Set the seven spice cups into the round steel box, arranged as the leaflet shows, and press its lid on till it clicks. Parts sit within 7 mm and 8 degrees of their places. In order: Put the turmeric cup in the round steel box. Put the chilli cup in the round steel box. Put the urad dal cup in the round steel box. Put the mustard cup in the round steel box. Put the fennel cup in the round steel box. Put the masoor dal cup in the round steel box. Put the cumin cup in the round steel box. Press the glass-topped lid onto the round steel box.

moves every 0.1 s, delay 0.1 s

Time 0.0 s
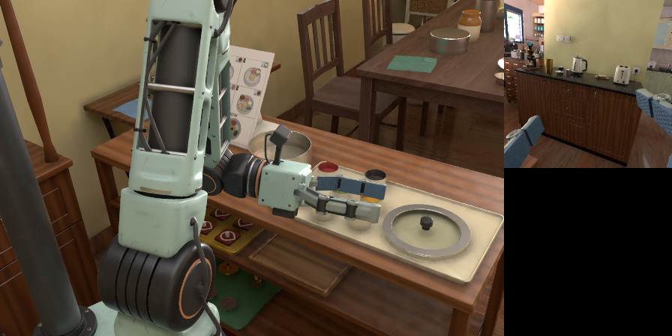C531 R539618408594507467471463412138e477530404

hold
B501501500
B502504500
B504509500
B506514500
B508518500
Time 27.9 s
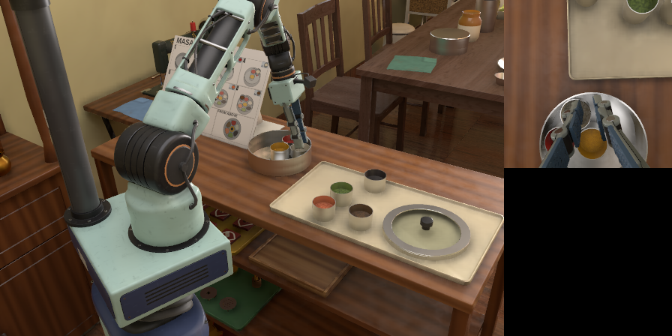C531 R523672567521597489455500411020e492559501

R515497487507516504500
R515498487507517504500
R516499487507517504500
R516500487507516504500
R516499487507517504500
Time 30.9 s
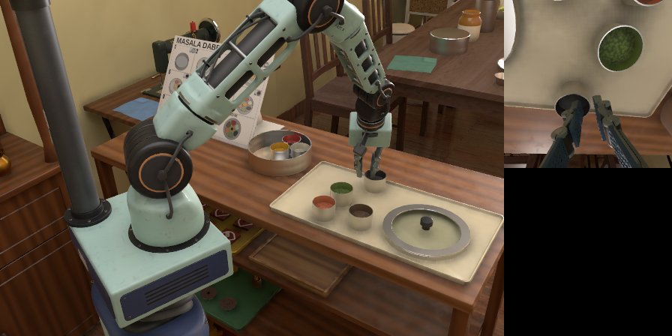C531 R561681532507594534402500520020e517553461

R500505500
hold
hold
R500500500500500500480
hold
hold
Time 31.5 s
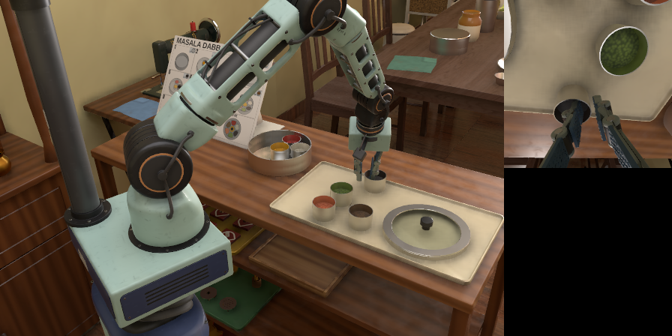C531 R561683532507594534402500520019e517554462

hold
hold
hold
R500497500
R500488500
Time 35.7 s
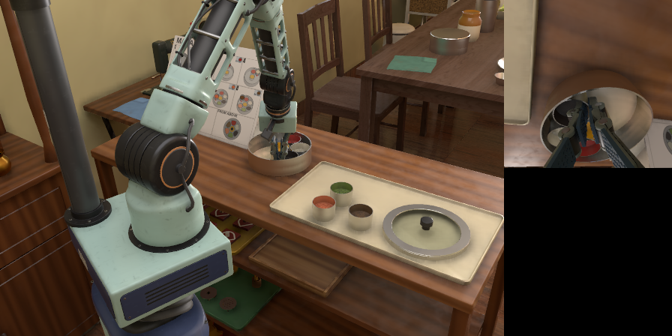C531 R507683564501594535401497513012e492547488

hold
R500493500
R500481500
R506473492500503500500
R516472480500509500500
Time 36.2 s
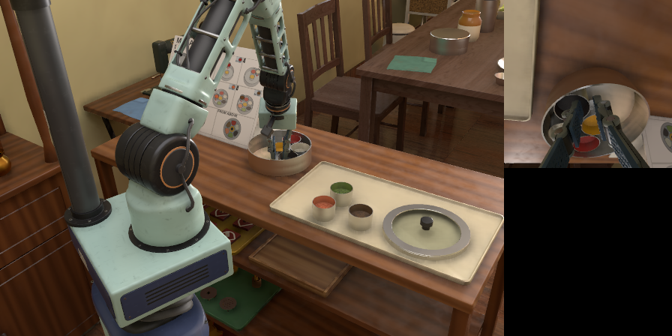C531 R507677563502594535401497514020e490543484

R524478472499514500500
R528488467499517499500
R528497466499518499500
R529500465498519499500
R529500465498519500500
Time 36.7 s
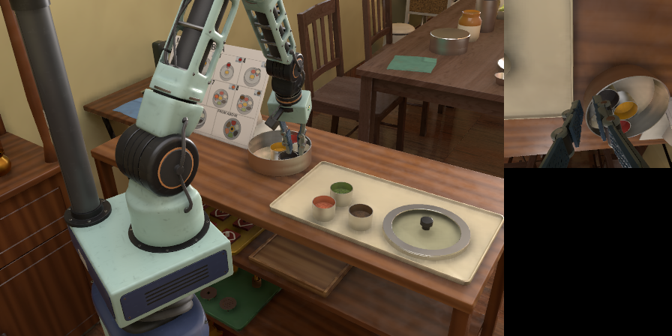C531 R518669548511594533408498538020e485536476

R528500467499518499500
R530501465498518499500
R529503465498515499500
R525505470499511499500
R517508479
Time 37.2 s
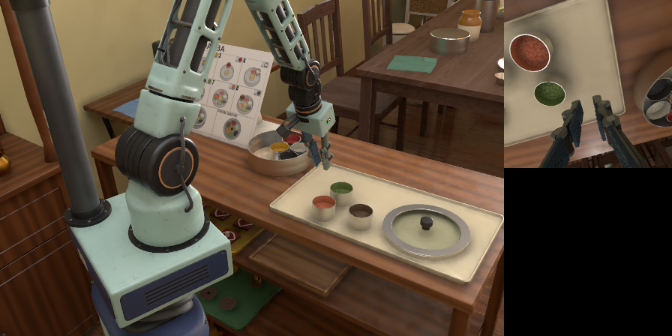C531 R535670527522594524426500568020e484533472

R509507489499502500500
R503504496
hold
R500500500
hold
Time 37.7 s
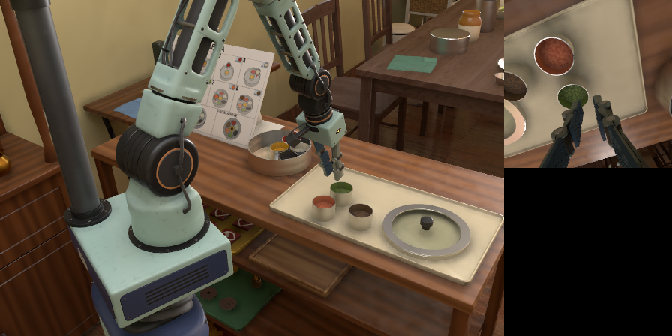C531 R538673523523595523429500570020e486534472

R501503500
R501509500
R501516500
R500519501
R500517500
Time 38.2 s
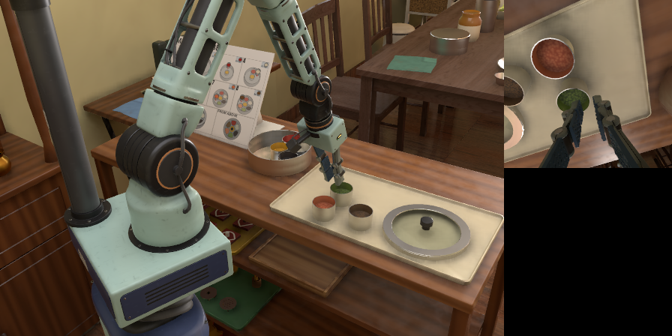C531 R538677523523595523429500570020e488536474

R500513500
R500508500
hold
hold
hold
R500500499500500500480
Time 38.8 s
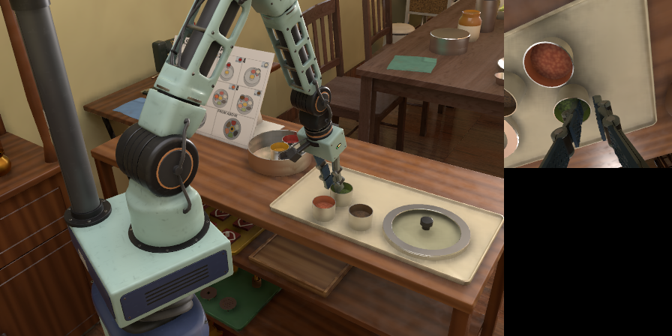C531 R538682523523595523429500570020e492539477

hold
R500500500
hold
hold
hold
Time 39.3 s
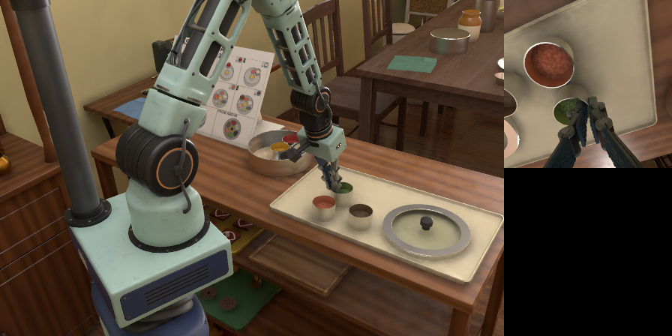C531 R538682523523595523429500570006e492539477

R500493500
R500482500
R496469503
R490458510
R480461519500501500500
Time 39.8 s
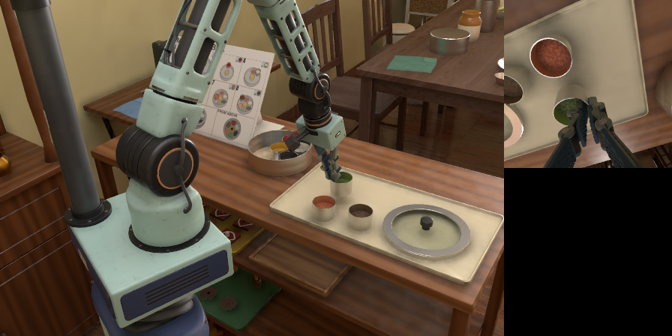C531 R537673524523595523429500570005e487535473

R470473530
R464487536501501501500
R462495539501501501500
R461499538501501501500
R461500538501501501500
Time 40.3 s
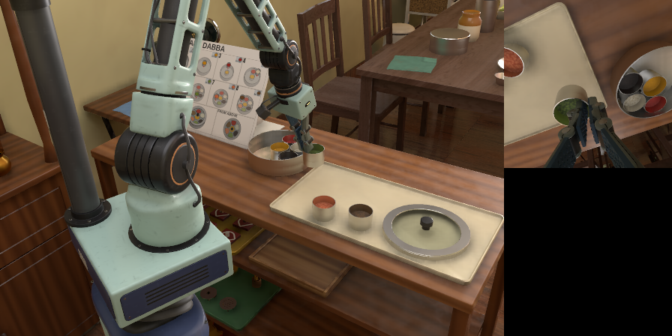C531 R520662542522595524430499571005e471531477

R461500538501501501500
R461501538501502500500
R462503537
R464505535501501500500
R471509527501500501500
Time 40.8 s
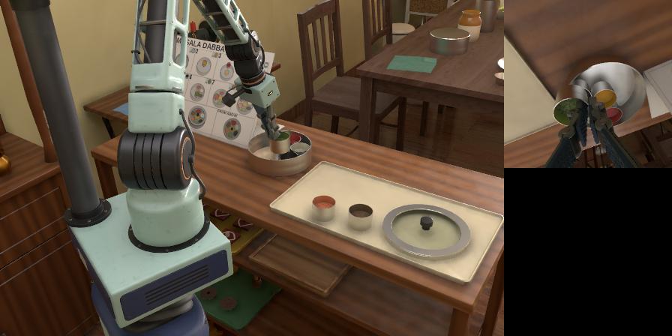C531 R500663563522594524432498573005e458535489

R482512517
R492510508
R498505503
hold
hold
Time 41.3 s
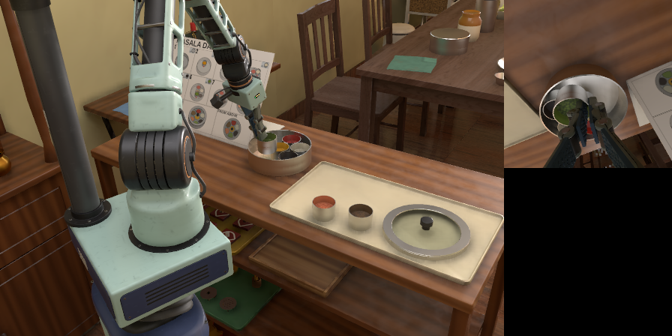C531 R494668570522594525432496573005e454539495

R500502499
R500505499
R500510500
R500514500
R500518500
R500520500
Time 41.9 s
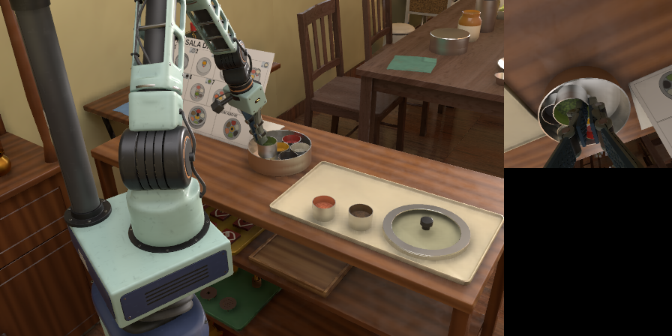C531 R494673570522594525432496573005e455543499

R500519500
R500518499
R500513500
R500508500
hold
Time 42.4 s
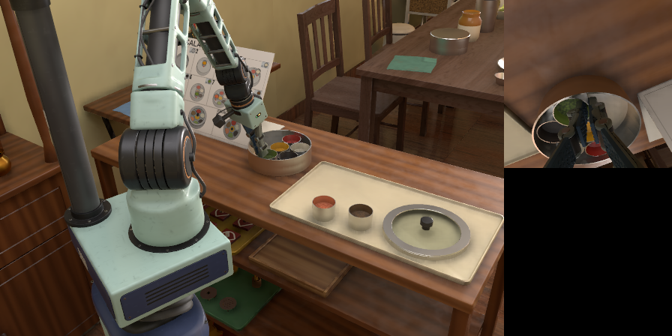C531 R494682570522594525432496573005e456547503

hold
hold
R500500500500500500514
hold
hold
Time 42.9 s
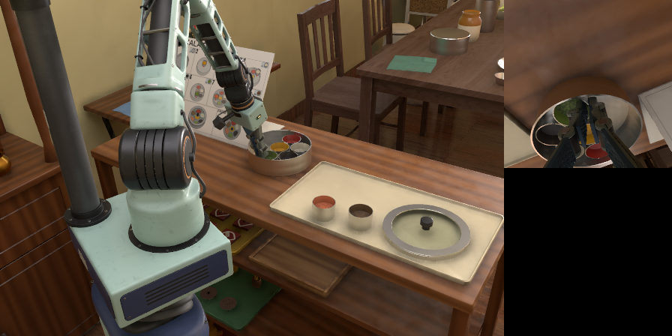C531 R494682570522594525432496573007e456547503

hold
R500494500
R500483500
R505473492500499500500
R514470479499497500500
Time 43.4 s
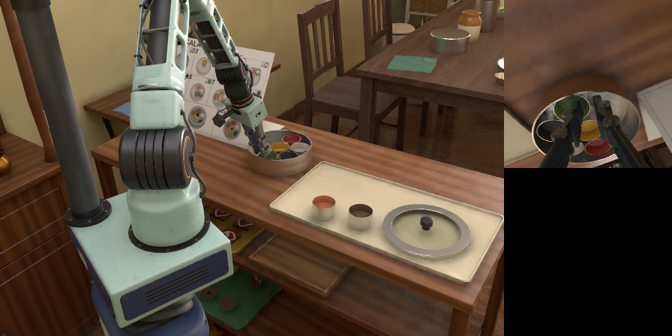C531 R494679570522594525432496573020e455545502

R523476468499494500500
R528488461498491500500
R530496458498488500500
R530499457498487500500
R530499456498488500500
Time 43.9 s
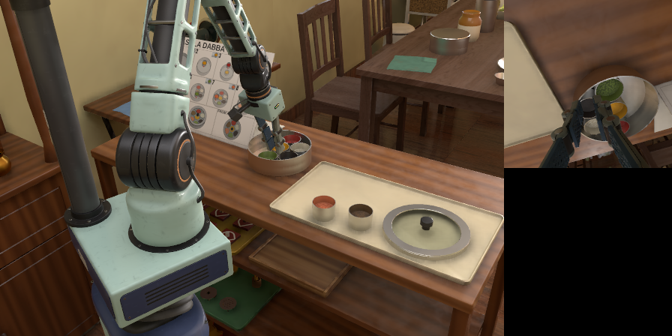C531 R505669552518595526423498563020e467534485

R530500457498488501500
R530500457498487501500
R531500456498488500500
R530500456498488500500
R530500456497488500500
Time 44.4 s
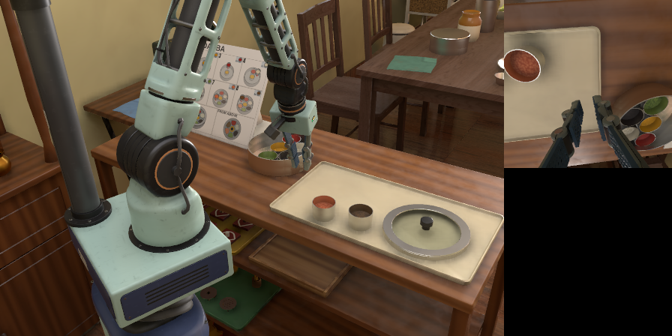C531 R521669525511596526409500541020e487531462

R531501456498489500500
R529503459499492500500
R523506467499496500500
R515508478
R508507489
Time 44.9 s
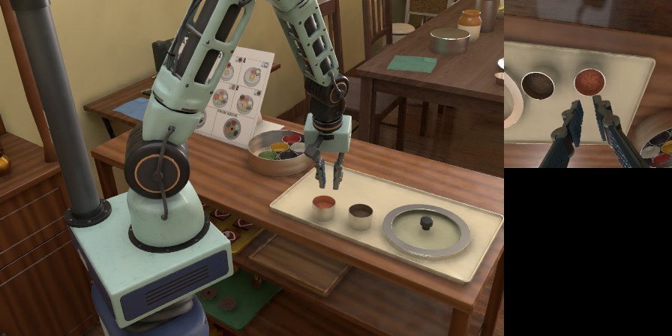C531 R534670505507596525404500527020e495532449

R503504495
hold
hold
hold
R500506501
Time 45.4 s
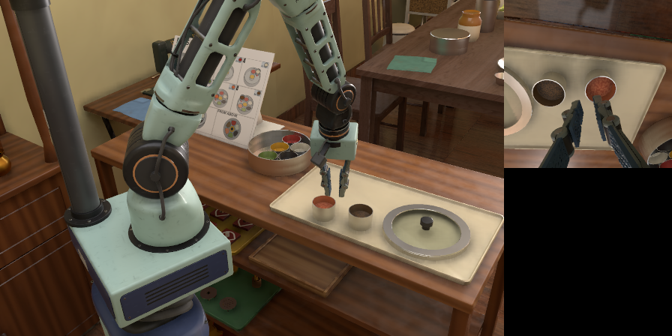C531 R536672502507597525404500527020e497533447

R500513501
R500519501
R499520500
R499516500
R500510500
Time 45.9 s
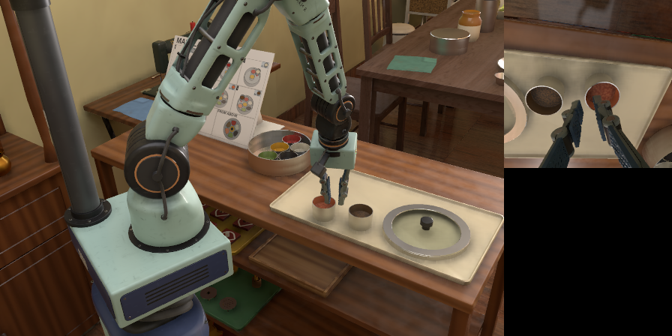C531 R536679503507597525404500527020e502537450

R500505500
hold
hold
hold
R500500499500499500480
hold
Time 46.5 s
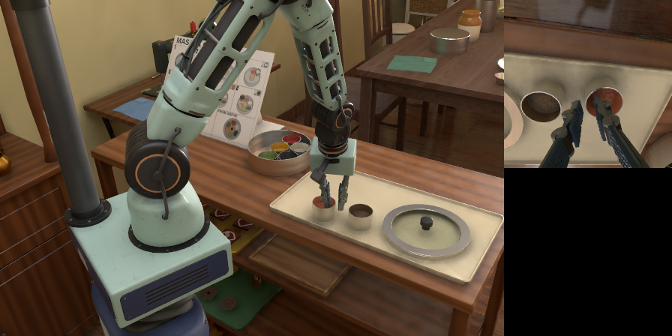C531 R536682503507597525404500527020e504538452

R500500500
hold
hold
hold
R500493500
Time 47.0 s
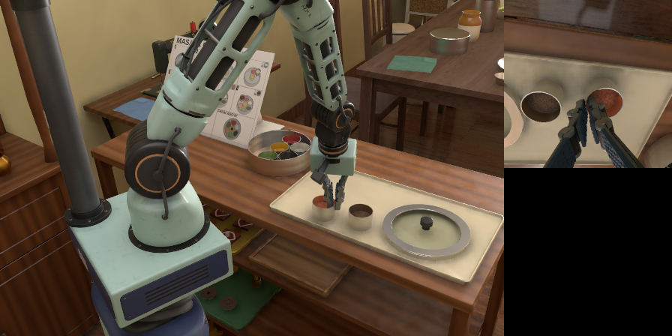C531 R536682502507597525404500526005e504538451

R500481500
R498469504500498500500
R493459512500495500500
R488461524500490500500
R482472534500485500500
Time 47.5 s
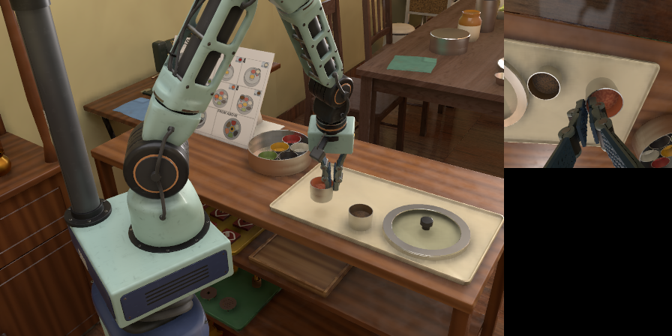C531 R533666508506597525402501519005e493531448

R479486541500482500500
R479495542501482500500
R478499542501482500500
R478500541501481500500
R479500541501481500500
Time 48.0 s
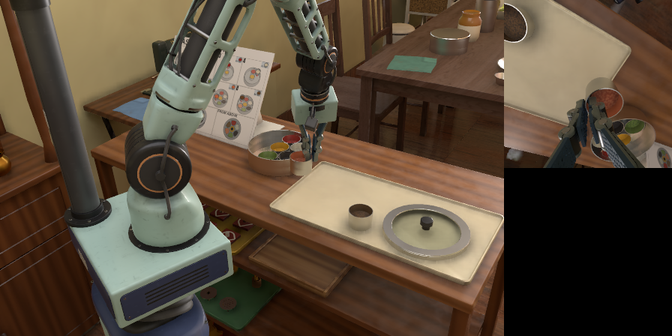C531 R524662528498597526401501488005e494533454

R479500542501481499500
R478500541501482499500
R477500542501482499500
R479500541501482500500
R479499541501481500500
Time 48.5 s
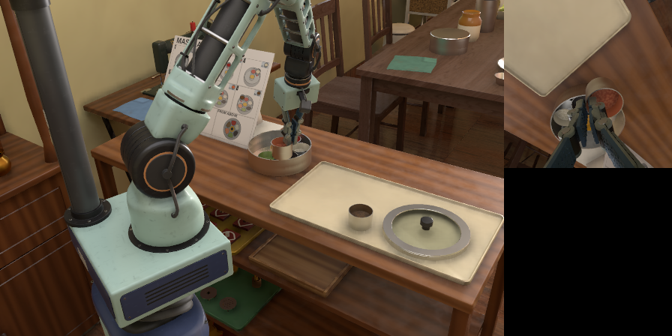C531 R513662551490597524411502454005e500540466

R479500541501482499500
R477500543501482499500
R477502543501484500500
R478505543501488500500
R482509535501493499500
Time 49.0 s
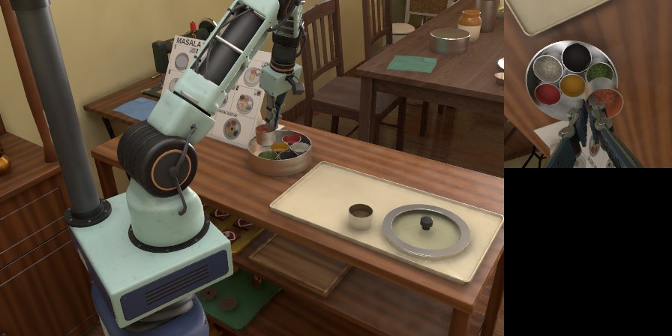C531 R502663575483597520431503428005e504552483

R488512522
R495510510
hold
R500501500
R500500500
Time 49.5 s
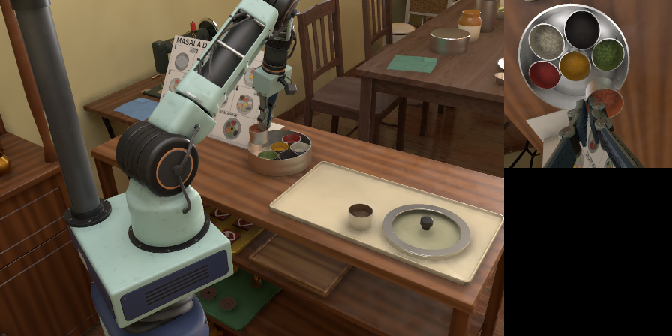C531 R498667584483597520434504425005e502559492

hold
R500501500
R499503500
R499507501
R500512501
R500517500
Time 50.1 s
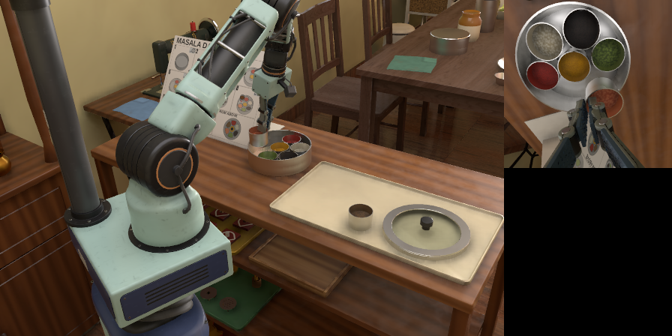C531 R497670584483597520434504425005e503561493

R500520499
R500521500
R500520500
R500516500
R500510500
